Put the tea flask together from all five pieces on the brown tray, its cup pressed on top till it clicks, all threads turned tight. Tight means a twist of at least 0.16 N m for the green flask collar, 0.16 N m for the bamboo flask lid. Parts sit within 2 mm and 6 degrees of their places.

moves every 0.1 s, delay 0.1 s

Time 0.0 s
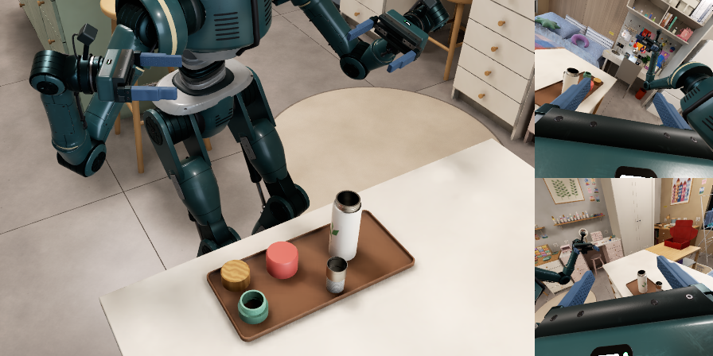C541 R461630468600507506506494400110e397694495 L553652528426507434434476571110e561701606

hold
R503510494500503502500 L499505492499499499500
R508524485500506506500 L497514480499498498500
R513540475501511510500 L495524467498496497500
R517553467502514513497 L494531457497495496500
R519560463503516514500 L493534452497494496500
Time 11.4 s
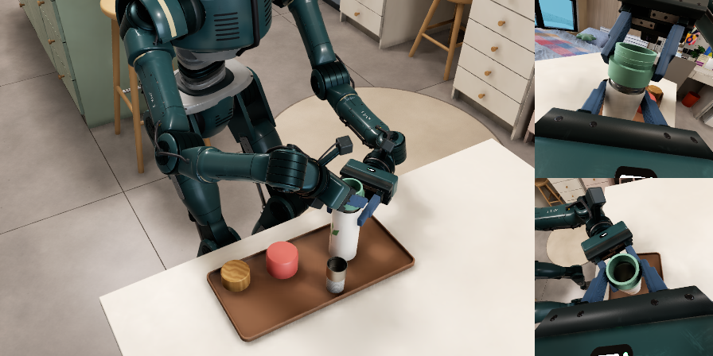C541 R540688456558566547563500422056e454679476 L536701452446513417416500554057e538693567

R500502499499504500506
R500503499500511500500
R500503498500525500500e480525511
R500502497500540500500
R500502497500549500500e475534522
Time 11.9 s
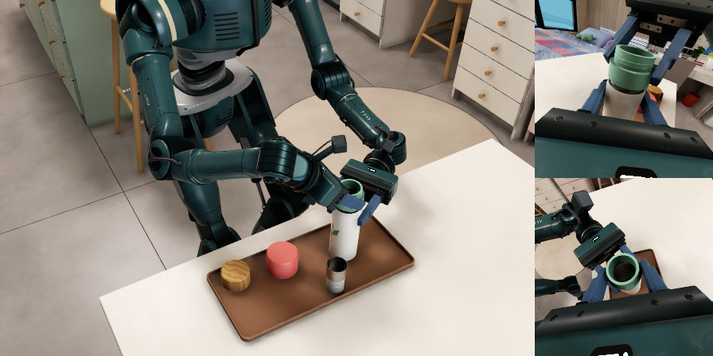C541 R540689456568567530541499409057e450685478 L537701452446512417416500554057e538693567

R500502497500550500500
R500501497501540499500
R500501498501528499514e505513515
R499501498501515499500
R500501500500505500500
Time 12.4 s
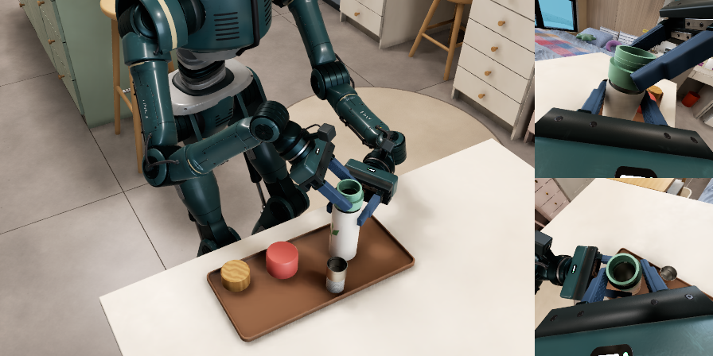C541 R540689455571566477470499405061e444697488 L536701452446512417416500554057e538693567

R500500500
R501500501501497501500
R501500501502485507500
R501500501502470514500
R502499502500458520500e523458470
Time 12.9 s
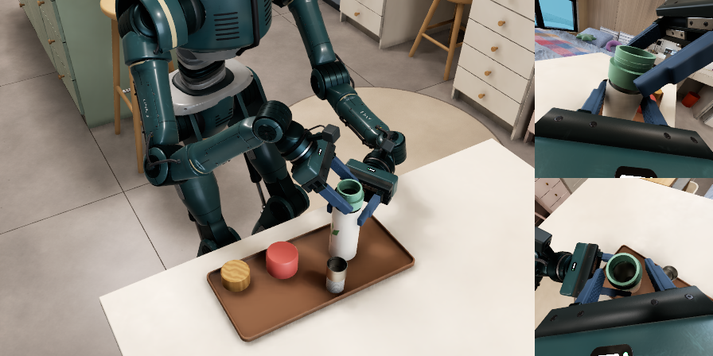C541 R540689455569572488483499401071e445696487 L537701452446512417416500554057e537693567

R501499504497451524500
R501499506492449526500
R498500504487449525500e542449490
R496502501482448522500
R495503498480448517500
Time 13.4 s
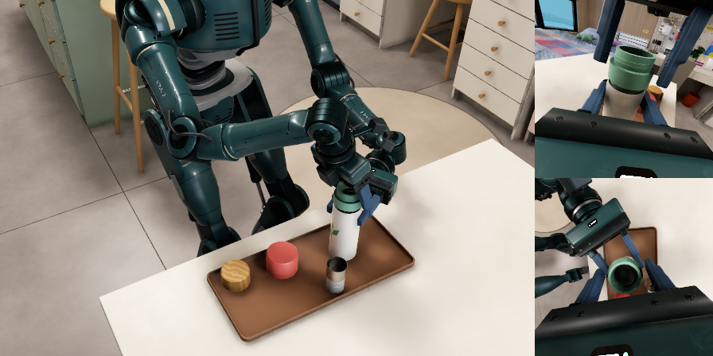C541 R540689457523595520569499427071e462669475 L537701452446512417416500554057e537693567

R496502496480446511500e507467494
R498502496483444506500e495469490
R498502497490443502500
R499502499496441500500
R500500500499440500500
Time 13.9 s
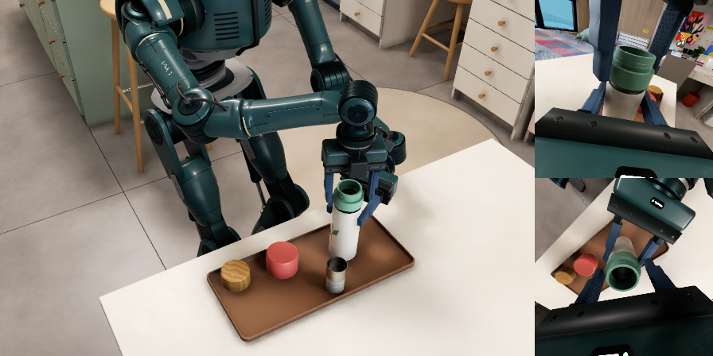C541 R538690455500600500598500521071e467654472 L536701452446512417416500554057e537693567

R500500501500442500500
R501500500500448500500
R500500500500455500481e497490497
R500500500499473500500
R500500500500490500500
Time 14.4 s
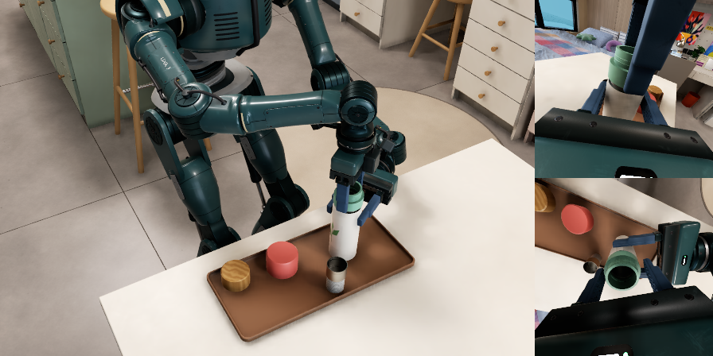C541 R538690455500600500541500591062e465650470 L536701452446512417416500554057e537693567

R501500501
R501500501500503500500
R501500501500518499500
R501500501501534499500
R501500501501548499500
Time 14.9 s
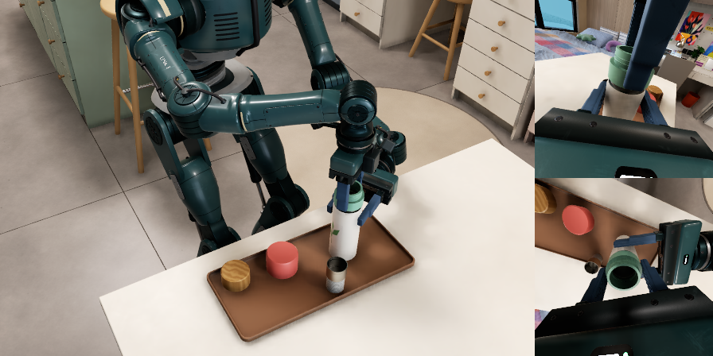C541 R538690455500600499553501585057e465649470 L537701452446512417416500554057e538693567

R501500501501555499500
R501500501501559499500
R501500501502560499500
R501500501501560498500e501510502
R501500501501560498500
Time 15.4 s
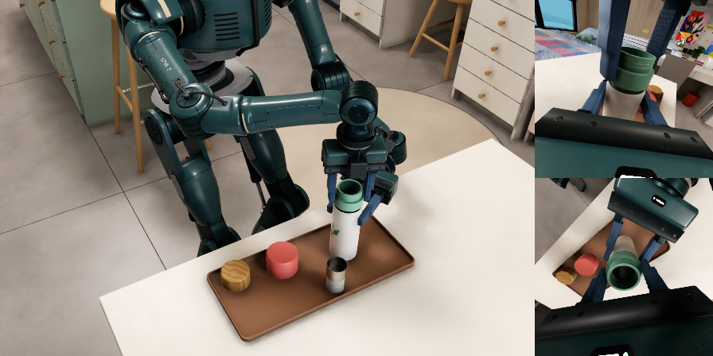C541 R538690455499600499600501498057e466650471 L537701452446513417416500554057e538693567

R501500501501560498500
R501500500500560498500
R501501500500560499500
R502500500500560499500e500500500
R501500500500560499500
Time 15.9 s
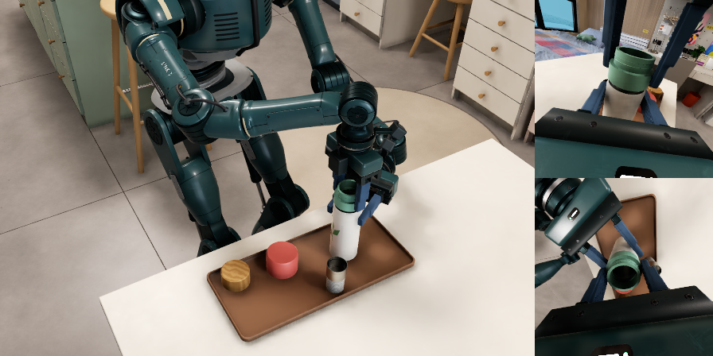C541 R538691455499600500543500410057e467654472 L537701452446512416416500554057e538693567

R501500500500559499500
R500500500500560499500
R501500500500560499500e499499499
R500500500500559500500
R500500500501560500500
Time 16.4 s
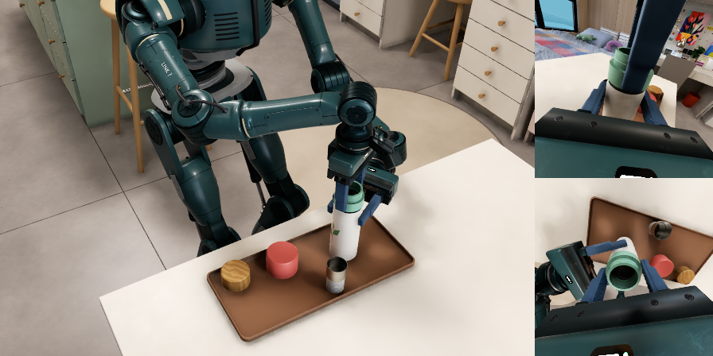C541 R538691455500600500439500421057e467654472 L537701452446512416416500554057e538693567

R501500501501560499500e499501500
R501500501501560499500
R501500500501559499500
R501501500501559499500e500501500
R501500500501560499500e497496498
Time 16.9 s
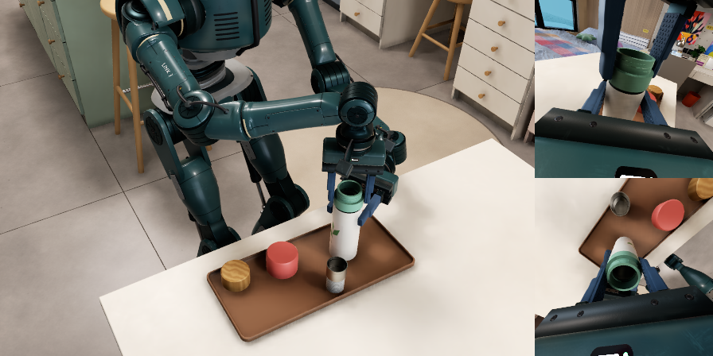C541 R538691455499600500402499519057e467655472 L537701452446513417416500554057e538693567

R501500500500561499500
R501501500500559499500
R501501500500558499500
R500500500500549499500
R500500500500539499500
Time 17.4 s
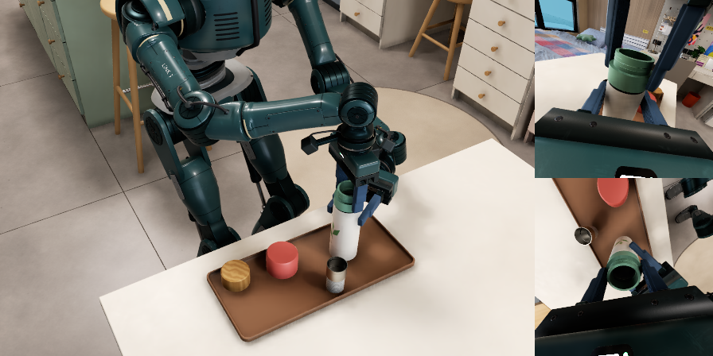C541 R538691455500600500471500596057e467655472 L537701452446512416416500554057e538693567

R500500500500522499500
hold
R501500500500501500500
hold
hold
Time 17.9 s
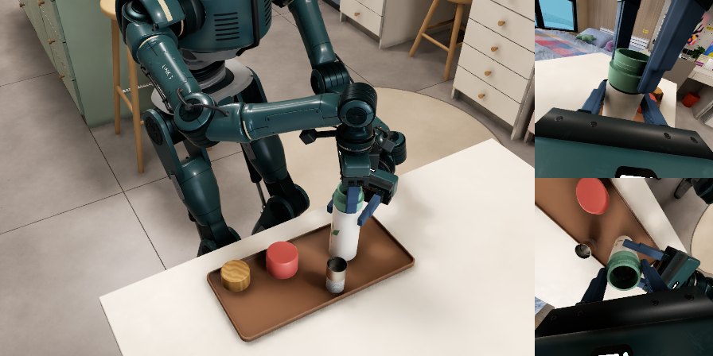C541 R538691455500600500498500600057e467656473 L537701452446512417416500554057e538693567

R500500500500500500513
hold
hold
hold
R500500500500497500500
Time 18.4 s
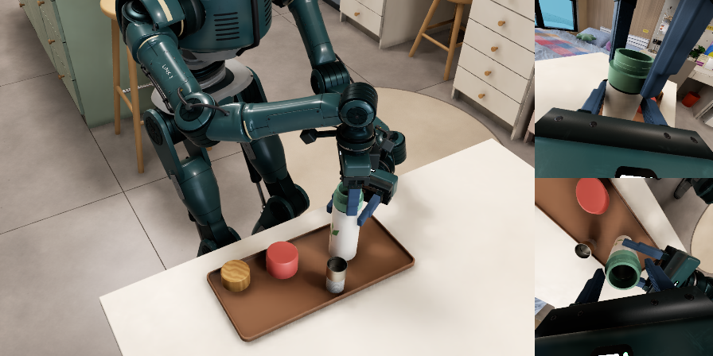C541 R538691455500600500498500600070e468656473 L536701452446513417416500554057e538693567

R500500500500483500500
R500500500499466500500
R500500500499453500500
R500500500499444500500
R500500500500441500500
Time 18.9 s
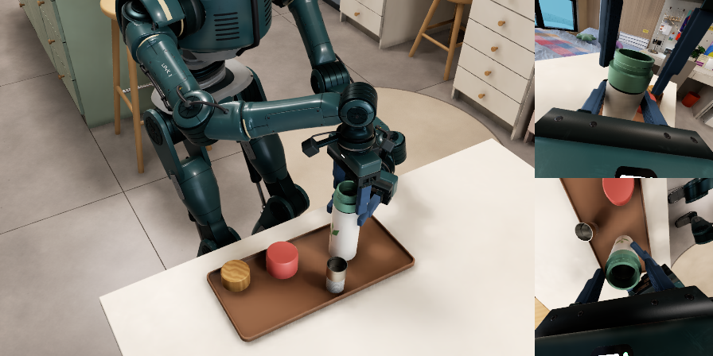C541 R538691455500600499446500584070e467655472 L536701452446512417416500554057e538693567

R500500500500441500500
R500500500499441500500
R500499500499440500500
R500500500499440500500
R500500500499440500500
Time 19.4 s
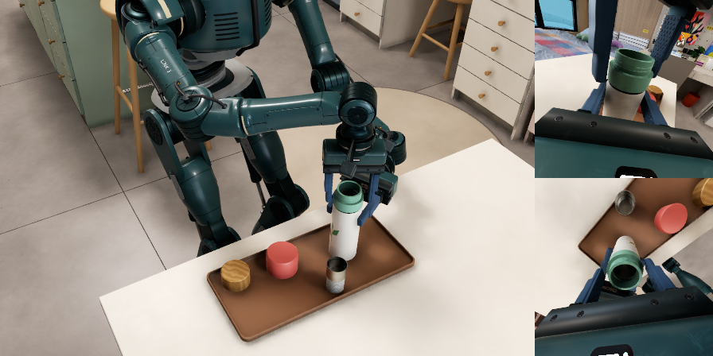C541 R538691455500600500401500490070e466652471 L536701452446512417416500554057e538693567

R500500500499440500500
R500500500499440500500
R500500500499440500500
R500500500499440500500
R500500500499440500500
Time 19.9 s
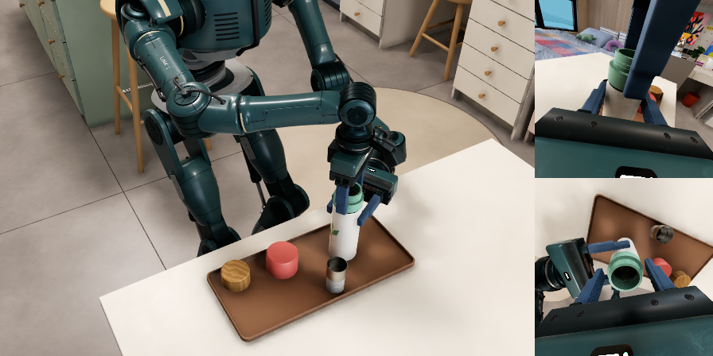C541 R538691455501600499465500406070e465649470 L536701452446512417416500554057e538693567

R500500500500440501500
R500500500499440501500
R500500500499440500500e500501500
R500499500499439500500
R500500500500440500500
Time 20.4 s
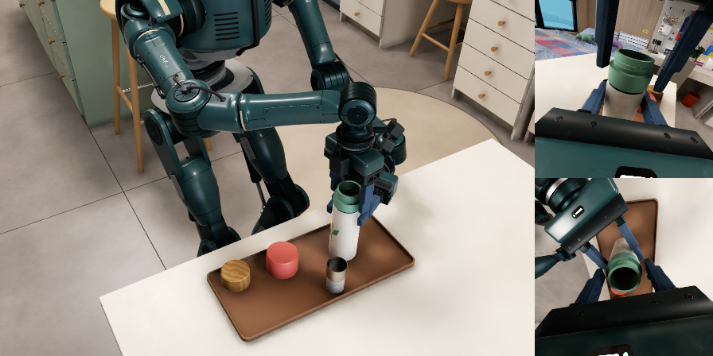C541 R538691455500600499569499427070e465648470 L536701452446512417416500554057e537693567

R500500500500441500500
R500500500499441500500
R500500500499440500500
R500500500499440500500
R500500499499440500500
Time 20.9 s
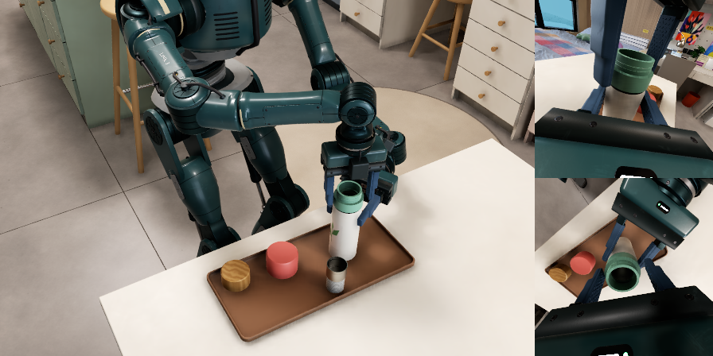C541 R538691455501600500596500528070e464646469 L536701452446512417416500554057e537693567

R500500500499441500500
R500500500499450500500
R500500500499462500482
R500500500500479501500
R500500500500492501500
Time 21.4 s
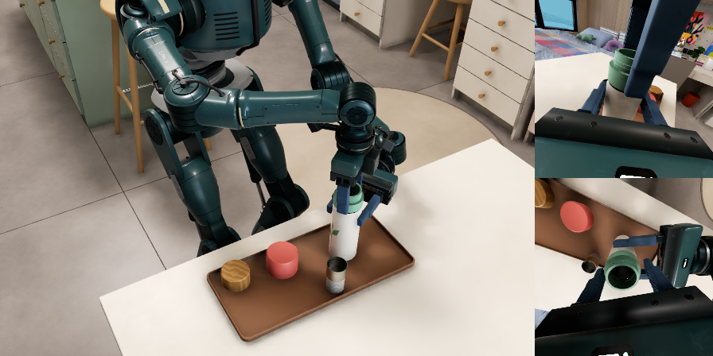C541 R538691455501600500538500592063e464645469 L536701452446512417416500554057e537693567

hold
R501500501500503499500
R501500501500518499500
R501500501501534500500
R501500501501548500500
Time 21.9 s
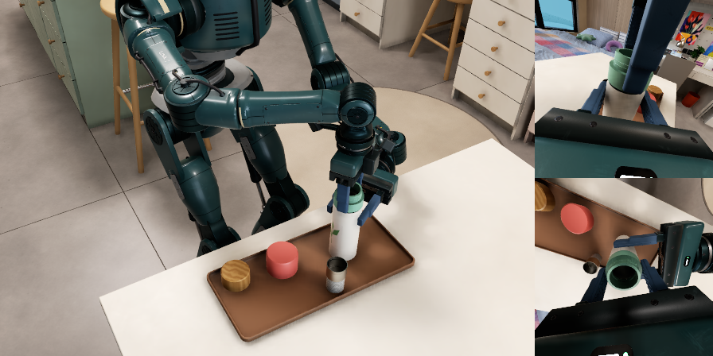C541 R538691455500600499551500586057e464645469 L537701452446512417416500554057e538693567

R500500501501556499500
R500500501501560499500
R501500501501561499500
R501500502502562499500
R501500502501561498500e500507500
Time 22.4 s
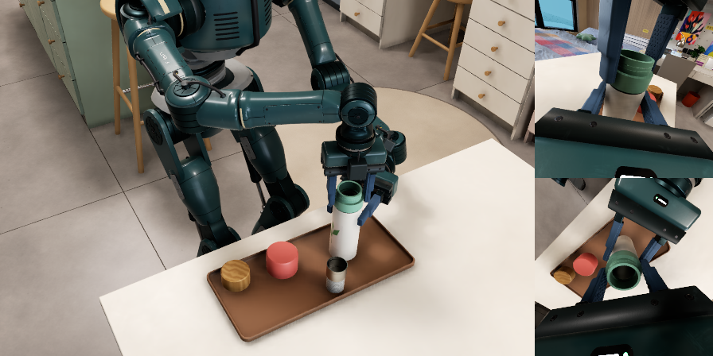C541 R538691455499600499600501500057e464645469 L537701452446513417416500554057e538693567

R501500501501561498500
R502500501501560499500
R502500501501560499500
R502500501500560499500
R501500501500560499500
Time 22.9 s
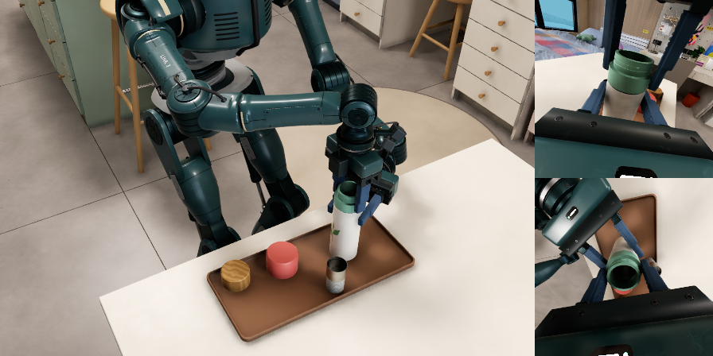C541 R538692455499600500544500410057e465648470 L537701452446512416416500554057e538693567

R501500501500560499500
R501500501500560499500
R501500500501560499500
R501500500501560499500
R501500500501560499500
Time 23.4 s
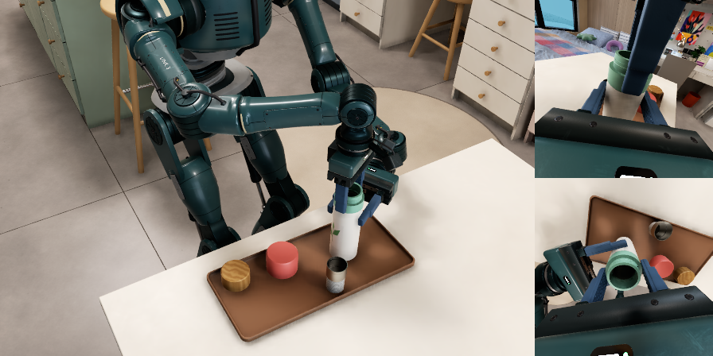C541 R538692455500600500439500420057e465650470 L537701452447513416416500554057e538693567

R501500501501561499500e502509502
R501500500501561499500
R501500500501559499500
R501500500501560499500
R501500500500560499500
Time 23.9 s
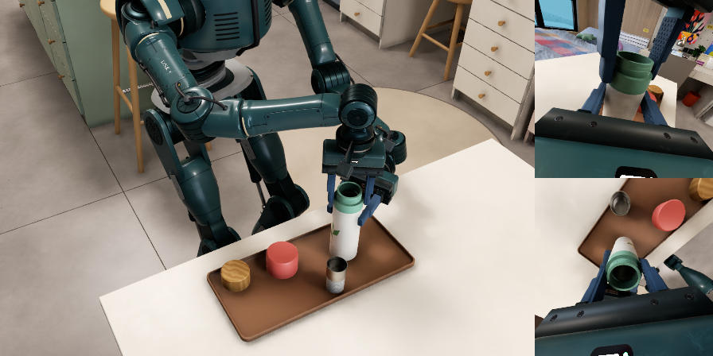C541 R538692455499600500402499519057e466653471 L537701452446513417416500554057e538693567

R501500500500560499500
R501500500500560499500
R501500500500559499500
R501500500500551499500
R500500500500538499500
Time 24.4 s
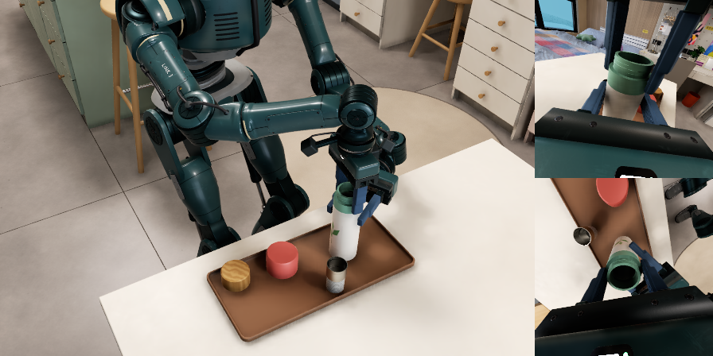C541 R538692455500600500471500596057e467655472 L537701452446512417416500554057e538693567

R500500500500522499500
R500500500500509500500
hold
hold
R499500500500501500514
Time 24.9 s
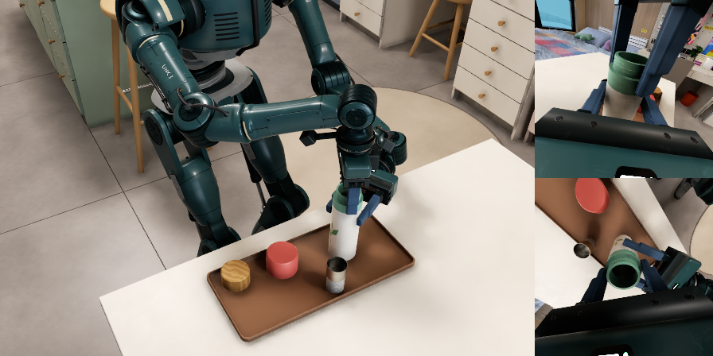C541 R538692455500600500497500600058e467656472 L536701452445512417417500555057e538693567

R499498500500499501500
R499486499499490500500
R499473498498477498500
R496463494497464496500
R492459490495456494500e481471487
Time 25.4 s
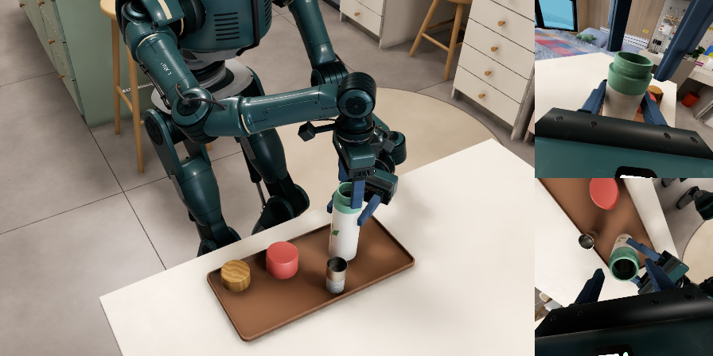C541 R538684455502600499473502596072e467653472 L537701452446512417416500554057e537693567

R486464485493454493500e470473485
R480472480490454492500e464483485
R475484474487454491500 Le500500500
R470493470485455491496
R470502469482456490500
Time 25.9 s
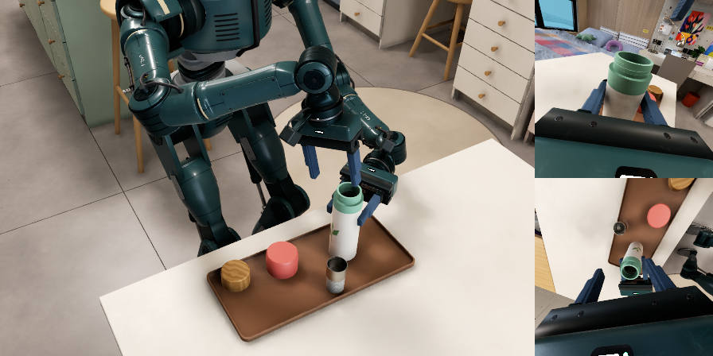C541 R528670444521597491412523541072e450643464 L537701452446513417416500554057e538694567

R474511472479457490494
R482518479476459491500
R489524486473460492500
R497531493470461493500
R503534498469463494500
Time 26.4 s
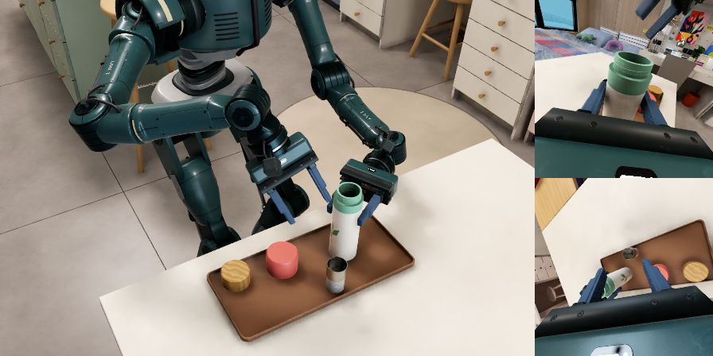C541 R518679432550584479418537456063e422651463 L537701452446513417416500554057e538693567

R508537503468466496500
R511538507467469496497
R511530508474477497497
R509521507482485498497
R505511503490492499500
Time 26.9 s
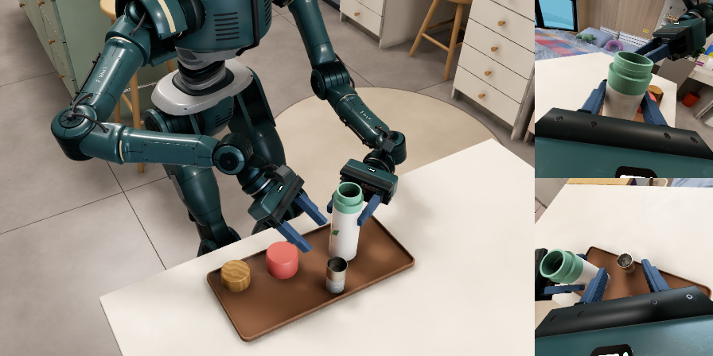C541 R522697435569566471458504409060e410659467 L537701452446513417416500554057e538693567

R502504501
hold
hold
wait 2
R506509496
R514519492
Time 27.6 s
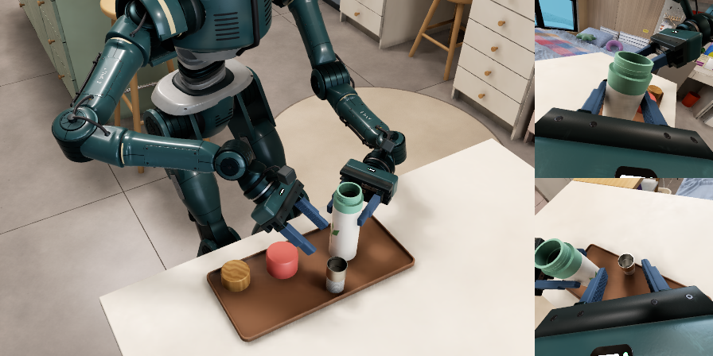C541 R523699435571564471462500407060e410661468 L536701452446513417416500554057e538693567

R519526491501499500500
R520525491
R517519492
R512513495
R506506498
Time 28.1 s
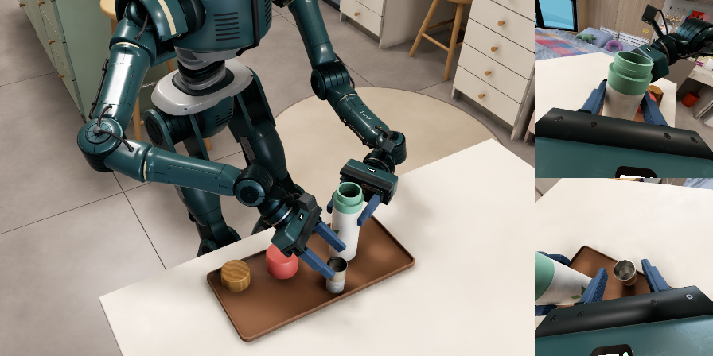C541 R533710431571564472463501407060e420667467 L536701452446513417416500554057e538693567

hold
hold
R499500500500500500468
hold
R500500500
hold
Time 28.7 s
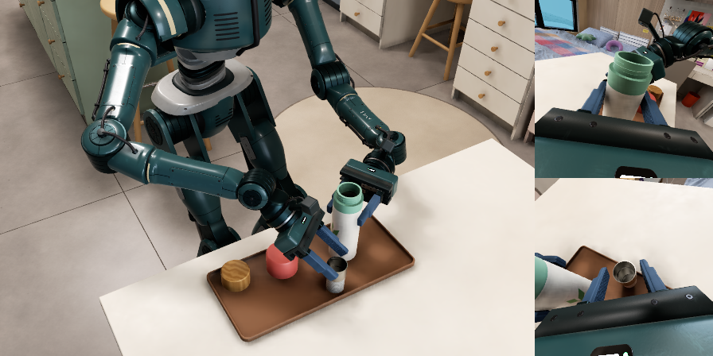C541 R533711431571564472463500407050e422668467 L536701452446513417416500554057e538693567

hold
hold
R500498500
R500488500
R500476501
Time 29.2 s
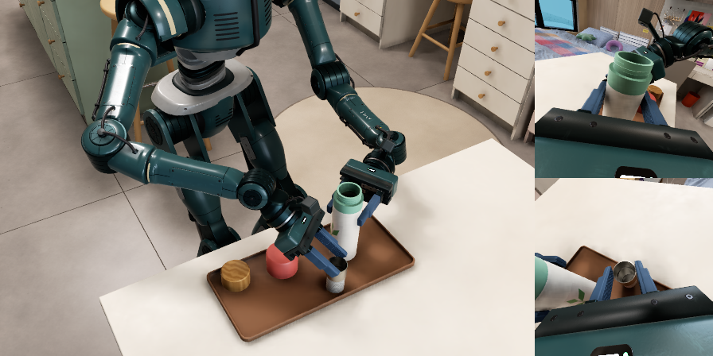C541 R534711431571564472463500407038e422668467 L536701452446513417416500554057e538693567

R501459502
R501444504
R502437507500499500500
R503435511500498499500e501476494
R504438516500498500500e504475494
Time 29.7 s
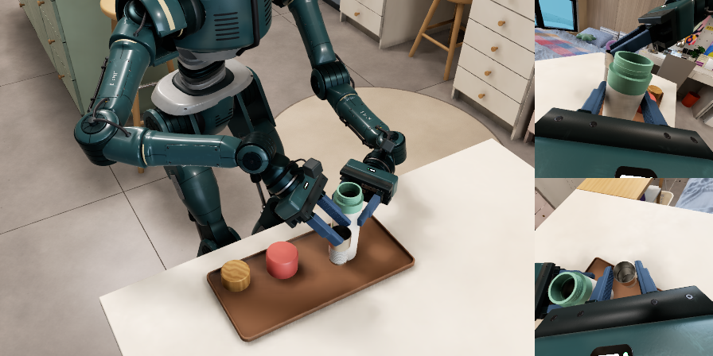C541 R534688432571564472464500407038e421660465 L536701452446512417416500554057e538693567

R505440522500498500500
R508456529500498500500
R509471534500498500500
R510493535500498500500
R509507533
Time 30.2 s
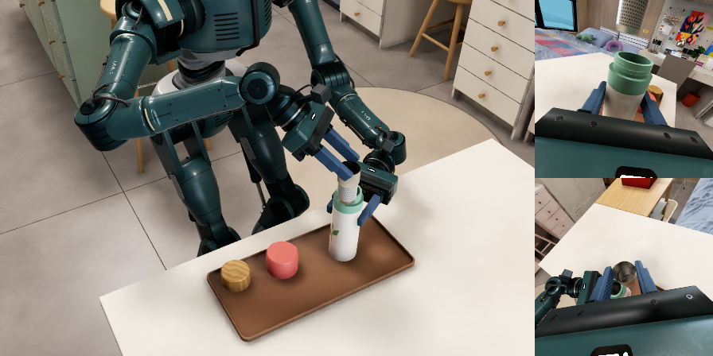C541 R537661445572564475467500406038e425650463 L536701452446512417416500554057e538693567

R506513522500499500500
R503510510
R501506502
hold
hold
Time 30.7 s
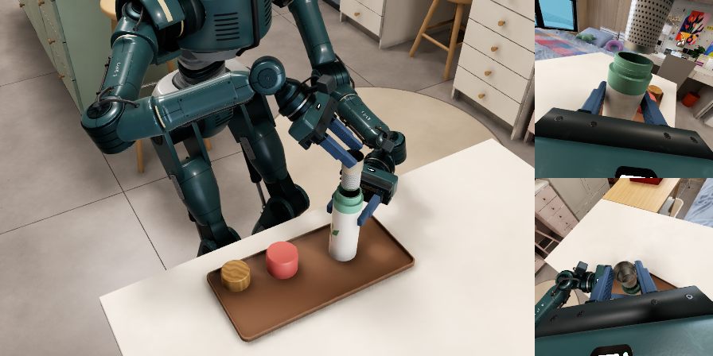C541 R540665455573564476468500405038e427652463 L536701452446513417416500554057e538693567

hold
R499503499
R499506498501500501500
R499508498
R500509499
R500512500
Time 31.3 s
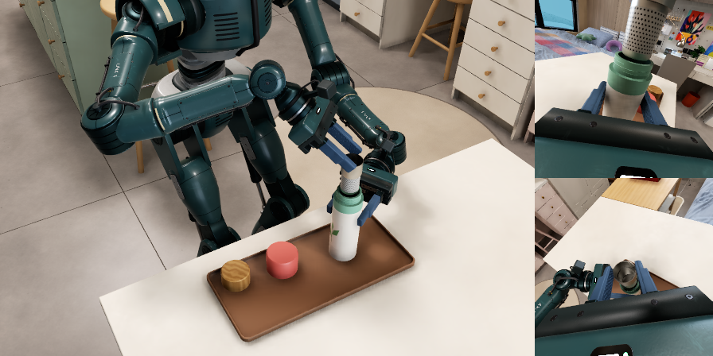C541 R539667455572565476469500405038e427653463 L536701452446513417416500554057e538693567

R500515500
R500517500
R500516500
R500513501
R500509500
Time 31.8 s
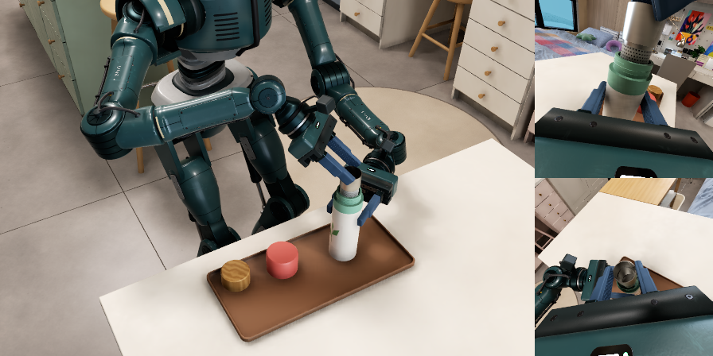C541 R539675454572565476469500405038e426656464 L536701452446513417416500554057e538693567

R500505500
hold
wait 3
R500501501
R500502501
R500503500
